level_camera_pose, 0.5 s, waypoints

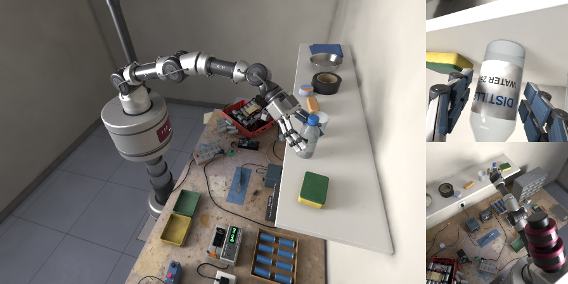R 257 521 531, 53 53 -66, 78 0 63, 74. Camera 1179, -6 69 72, 100 8 0
R564630383553553434578500563074

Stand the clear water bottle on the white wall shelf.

R552622398553553434578500563074
